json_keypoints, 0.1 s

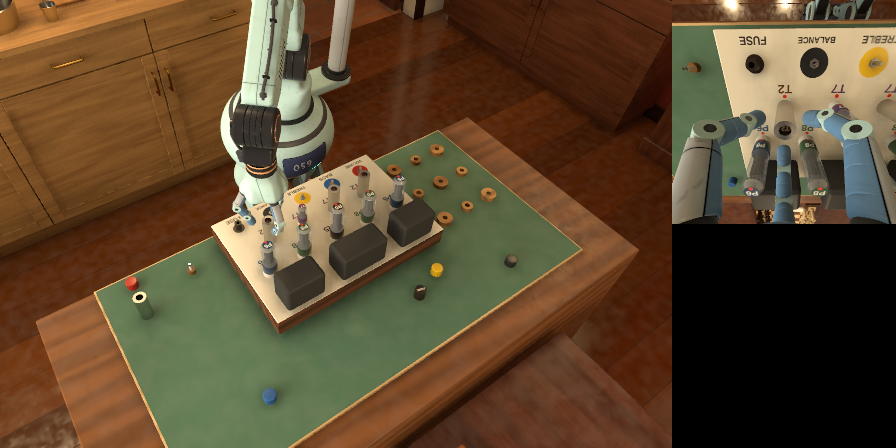R 345 -274 143, 0 0 -100, 51 86 0, 48, tips 0 -32 146, 28 17 146, -28 16 146. Base. Camera 1014 -583 999, -52 38 -77, 57 82 3
{"arm": {"points": [344.7, -273.5, 262.7, 327.3, -303.2, 142.8, 361.9, -244.3, 142.6], "thumb": [0.0, -32.2, 146.3], "index": [28.0, 16.6, 145.8], "middle": [-27.6, 15.9, 146.1]}, "base": [0.0, 0.0, 0.000]}

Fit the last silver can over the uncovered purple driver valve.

{"arm": {"points": [343.8, -296.4, 291.1, 326.0, -326.9, 171.2, 361.5, -266.5, 171.0], "thumb": [0.0, -33.2, 146.5], "index": [28.6, 17.0, 146.0], "middle": [-29.1, 16.8, 146.2]}, "base": [-0.1, 0.0, 0.000]}
